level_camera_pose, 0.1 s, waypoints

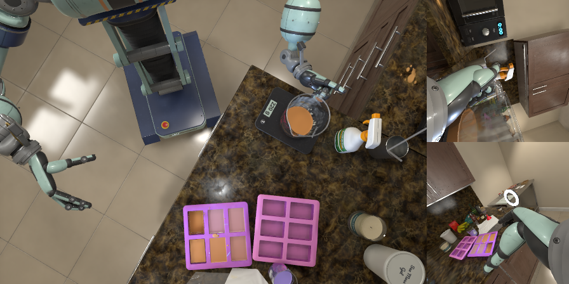R -307 722 -24, 87 49 -5, -4 -4 -100, 96, tips 15 -12 123, 21 106 124, 4 106 125, -13 107 122. L 344 879 210, -20 -40 -89, -97 -5 24, 0, tips 54 -100 78, 22 -41 58, 5 -43 52, -12 -42 47. Camera 1921, 1 99 10, 100 -1 0
R423681244587549495496496400096t500500500i500500500m500500500r500500500 L586720303480460411403495524000t500500500i500500500m500500500r500500500

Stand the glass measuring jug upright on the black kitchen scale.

R423681244587549494496496400096 L586719303480460411403494525000t500501500i500499498m500499500r500499499
